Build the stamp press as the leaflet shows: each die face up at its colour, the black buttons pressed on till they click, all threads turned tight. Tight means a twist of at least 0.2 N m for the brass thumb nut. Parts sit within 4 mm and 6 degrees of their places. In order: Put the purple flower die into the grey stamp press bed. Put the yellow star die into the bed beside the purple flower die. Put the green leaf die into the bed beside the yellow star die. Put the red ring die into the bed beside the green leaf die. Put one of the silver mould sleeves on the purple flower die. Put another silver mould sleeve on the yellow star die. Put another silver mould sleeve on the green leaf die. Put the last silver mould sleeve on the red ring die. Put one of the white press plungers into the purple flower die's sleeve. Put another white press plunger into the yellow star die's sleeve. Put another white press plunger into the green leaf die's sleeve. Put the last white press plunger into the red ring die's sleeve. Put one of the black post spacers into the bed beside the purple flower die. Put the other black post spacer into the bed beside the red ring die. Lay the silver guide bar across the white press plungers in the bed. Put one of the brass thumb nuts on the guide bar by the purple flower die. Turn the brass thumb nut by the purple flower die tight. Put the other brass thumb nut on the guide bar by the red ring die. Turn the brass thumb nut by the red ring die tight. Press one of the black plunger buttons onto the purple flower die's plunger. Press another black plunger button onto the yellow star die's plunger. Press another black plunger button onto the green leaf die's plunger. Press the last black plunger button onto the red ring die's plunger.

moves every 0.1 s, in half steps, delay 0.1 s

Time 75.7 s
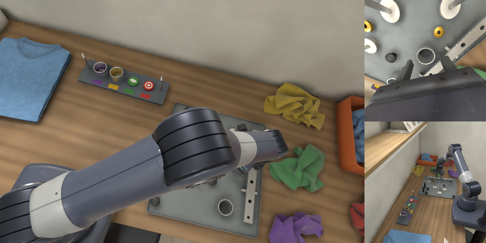C567 R576691288500600500575500566069e517575271

R500538500
R497528499
hold
R497502499
hold
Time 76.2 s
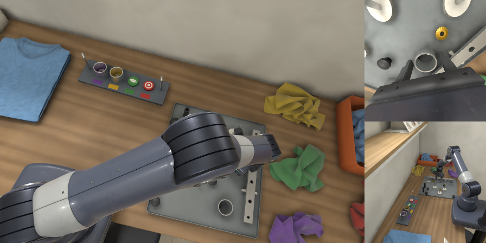C567 R576698288500600500575500566069e519579271

R500498500500500500474
hold
R497500499
hold
hold
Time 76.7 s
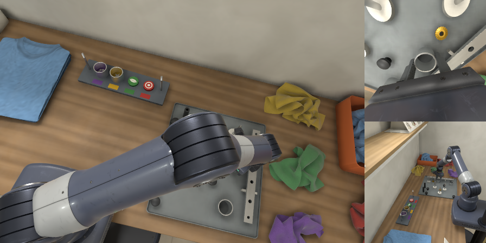C567 R576698288500600500575500566051e519579271

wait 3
R497484499
R495464503
R481434516
R463412533500502500500
R437402553500504500500
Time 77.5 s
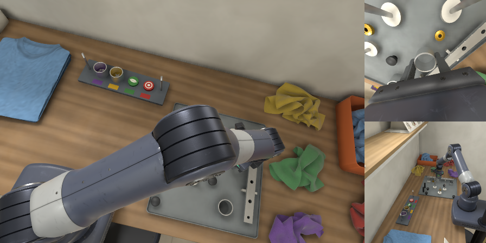C567 R572685292500600500575500566051e512569272

R416404572500504500500
R406418580500506500500
R402434581501506502500
R404464581501506502500
R406490580501506502500
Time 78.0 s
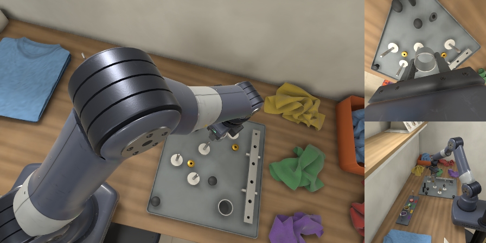C567 R548666312501600500579499562051e492553278

R405498582501506502500
R405498582500506500500
R403500583500506500500
R403500583501506502500
R403498583501506502500
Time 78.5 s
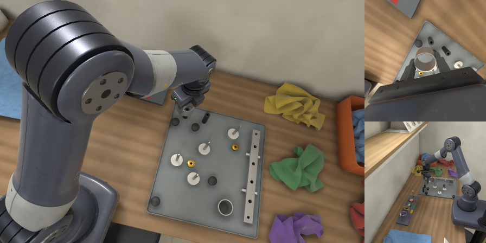C567 R521666335501600500582500557051e479550288

R406498580501504502500
R407500581501504502500
R409508581501506502500
R406530580500506500500
R408556579500506500500
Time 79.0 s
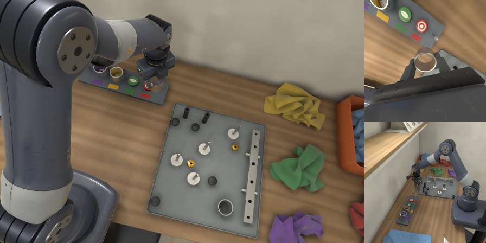C567 R495669358500600499585500553051e468554301

R409572581503506501500
R418574571503504501500
R441560548
R467542528501502502500
R488520511
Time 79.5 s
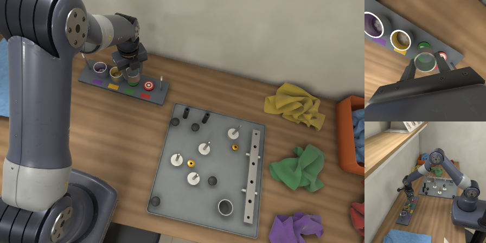C567 R476686374500600500587500550051e461567317

R498506501
hold
hold
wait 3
R503498496
hold
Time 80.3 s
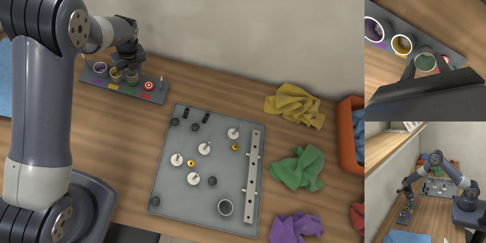C567 R476687374500600500587500550051e461567317

hold
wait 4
R501504497
R501510497
R501516497
R502518499
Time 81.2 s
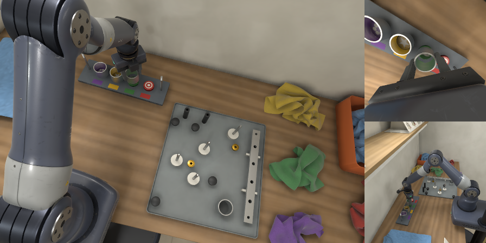C567 R476689374500600500587500550051e462568318

R501520497
R501520497
R501518497
R499512498
R499506498
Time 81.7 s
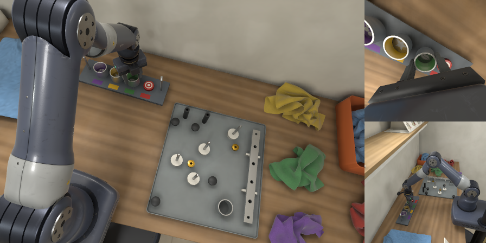C567 R476694374500600500587500550051e462572320

hold
hold
R501500497500500500511
hold
hold
hold
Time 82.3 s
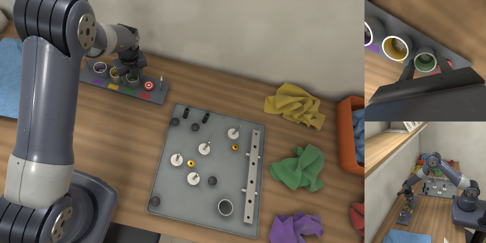C567 R476695374500600500587500550060e462572321

R501488497
R501472497
R509448486
R521422467
R539412440
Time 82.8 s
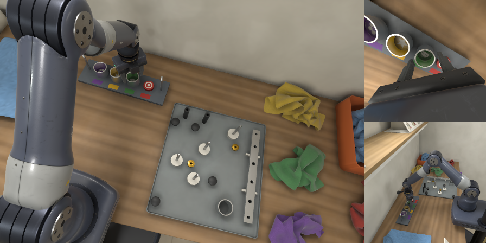C567 R478687372500600500587500550062e462564314

R556418415
R568442400
R570474395
R571494394499498498507
R571500396
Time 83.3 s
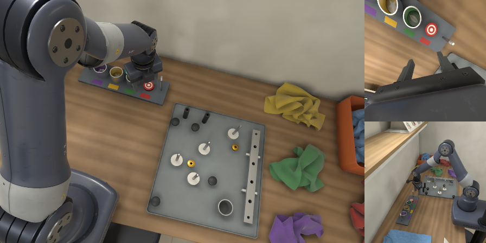C567 R494672348500600500587500550062e469550295

R573500393
R571500394
R570500395
R570500395
R571500394500498500500
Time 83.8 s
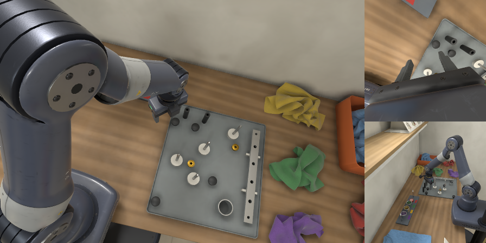C567 R512671322500600500586500550069e476547283

R572500396
R573500393
R573500393
R574500390
R573500393
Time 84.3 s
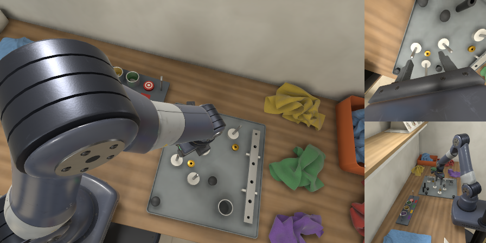C567 R534672290499600501586500551069e488546267

R572504396499498498500
R571512396
R571530396
R571556398
R558566416
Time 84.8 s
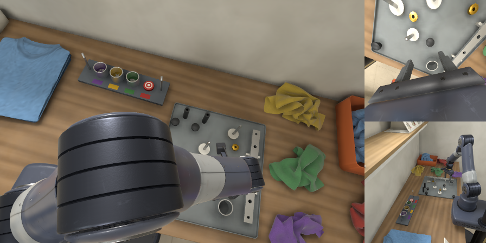C567 R553676262499600501585500552069e502554254

R538556447
R520536474
R507514492
hold
hold
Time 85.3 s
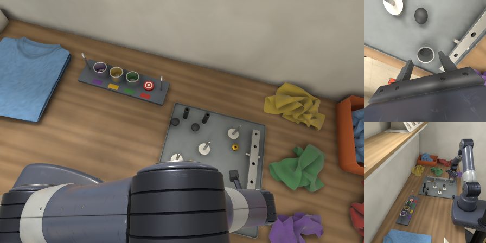C567 R561687251499600501585500552069e509561250

R500500500
hold
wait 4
R497500504
hold
hold
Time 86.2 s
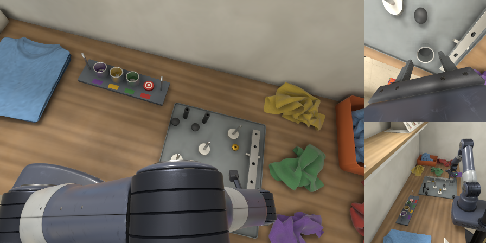C567 R561687252500600500585500552069e509561250

hold
R497510499
R499522498
R500536500
R500544500
R500538500
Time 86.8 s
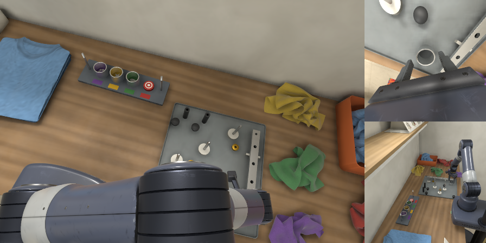C567 R561693252500600501585500552069e513565250

R500526500
R498512501
hold
hold
R497500499499498498474
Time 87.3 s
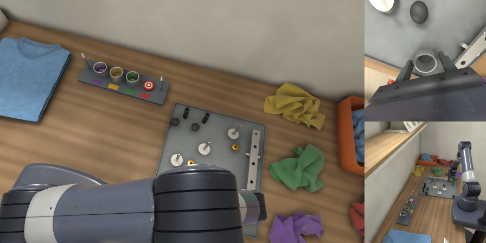C567 R561698252500600501585500552069e515568250

hold
R500498500500500500500
R500498500
hold
hold
hold
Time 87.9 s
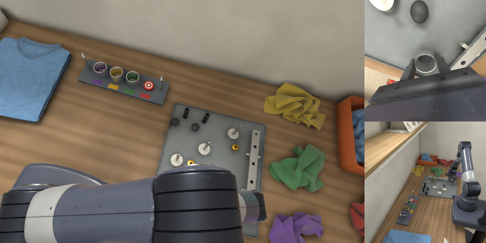C567 R561698251500600500585500552050e515568250

R498498501500500500490
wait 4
R500482500
R497462504
R485434523
R470410547
R455400575
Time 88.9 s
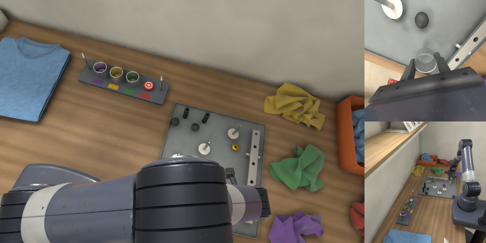C567 R558684257501600500585499552050e506558253

R443402599
R435404610
R434410612
R435440610
R436470612501498502500
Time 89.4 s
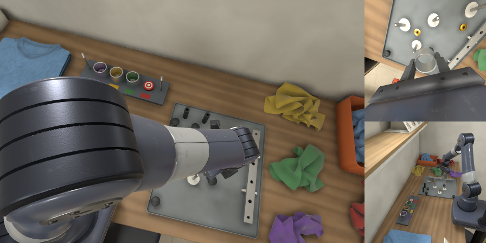C567 R541661285501600500585499552050e483544264

R437492609
R436498612
R436500612
R434500612
R436500612
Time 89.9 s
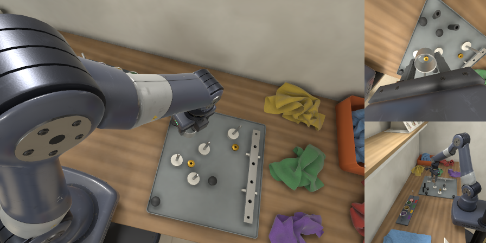C567 R524659315501600499585500553050e476543276

R438500611
R437502613
R435502614
R435500614501498502500
R436502612
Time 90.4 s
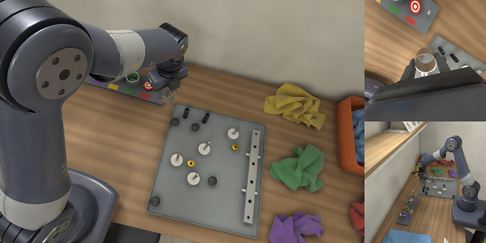C567 R506659346501600499584500554050e470548291

R437518609
R442538602
R459558573
R475574544
R489580519
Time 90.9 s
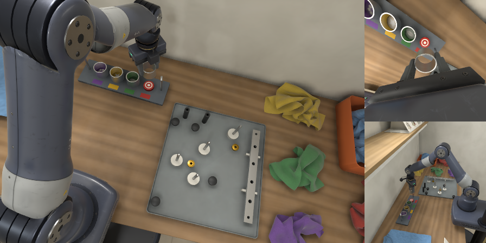C567 R493671369500600500584500554050e468560308

R497580504
R501562497
R501546497
R501522497
hold
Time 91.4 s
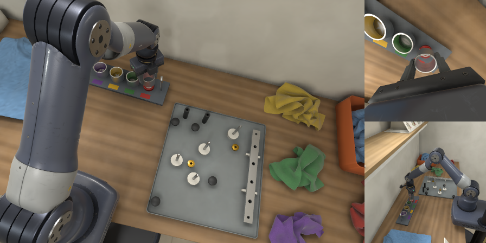C567 R492687370500600500584500554050e470568315

R501498497
hold
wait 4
R500498496
hold
hold
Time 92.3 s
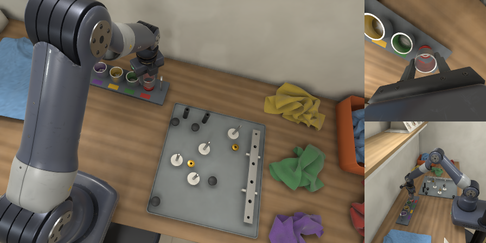C567 R492687370500600500584500554050e470567315

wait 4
R499504498
R499512498
R500516500
R500520500
R501520497
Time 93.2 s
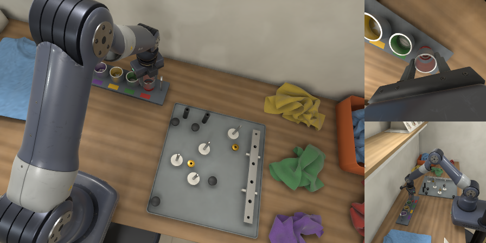C567 R492691370500600500584500554050e471570316

R501520497
R501518497
R499514498
R499506498
hold
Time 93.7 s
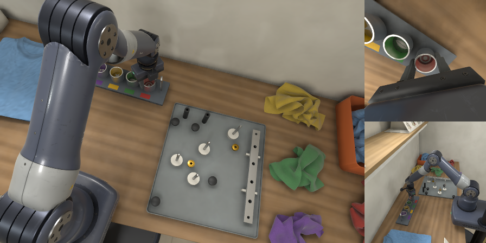C567 R492695370500600500584500554050e471572318

hold
R501498497500500500511
hold
hold
hold
R499490498
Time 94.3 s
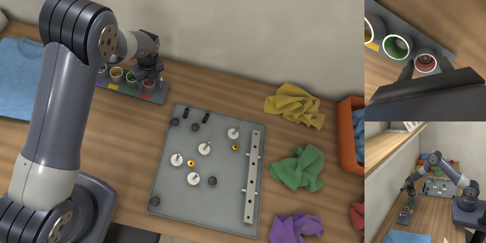C567 R492695370500600500584500554061e471572318

R499476498
R499454498
R499426498
R502408495
R503404489
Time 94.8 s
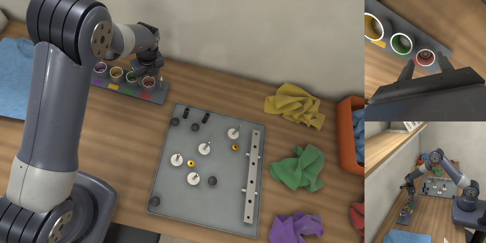C567 R492685370500600500584500554061e470567314

R510418468
R522444437500502500500
R533468407500502500469
R540486385500502500500
R544496379500502500500
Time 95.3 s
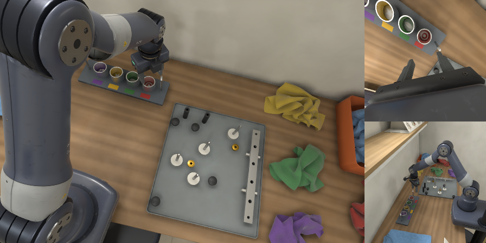C567 R498666354500600501585500553051e469550295

R544500379500502500500
R540500385
R540500385497502499500
R541500387497504499500
R543500386
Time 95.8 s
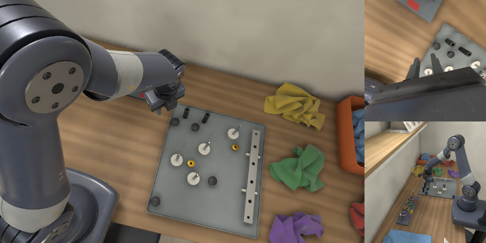C567 R509666325500600501586500552030e472544282

R541504387500502500500
R538512390
R533520411499502498500
R522530442
R510526472
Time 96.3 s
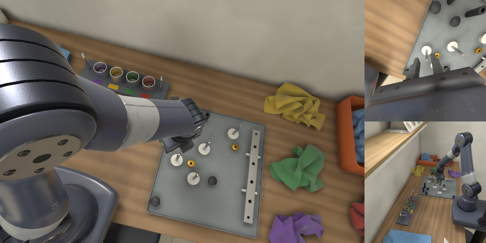C567 R519669296500600501587500550030e477542269

R504512491
hold
R500500500
hold
hold
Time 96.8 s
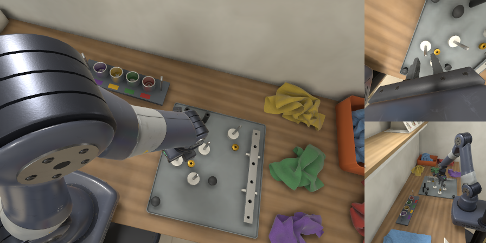C567 R521673292500600500587500549030e480543269

hold
hold
R501500502
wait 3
R500510500
R500522500
R500536500
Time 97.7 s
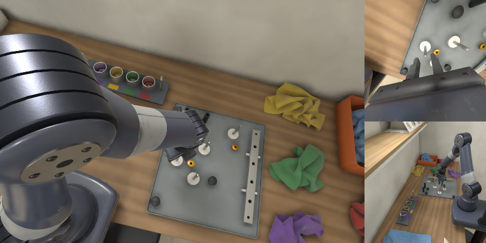C567 R521674292500600500587500549030e482544270

R500546500
R500540500
R500526500
R500512500
R499504498
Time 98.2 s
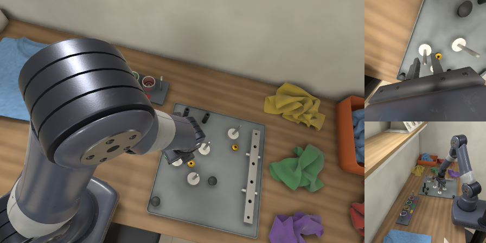C567 R521684293500600500587500549030e488549274

hold
R500500500500500500470
R500498500
hold
hold
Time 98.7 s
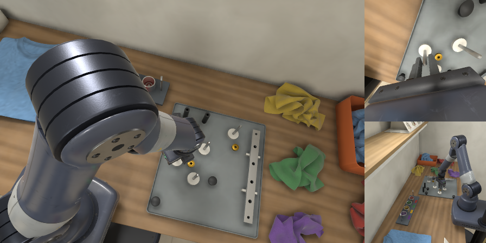C567 R521684293500600500587500550011e488549274

hold
hold
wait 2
R500484500
R497464504
R482436518
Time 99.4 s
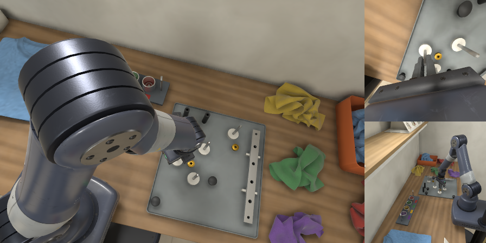C567 R521680293500600500587500549009e486547273

R465420538
R443438565
R427466585
R420486593
R419496596501502502500
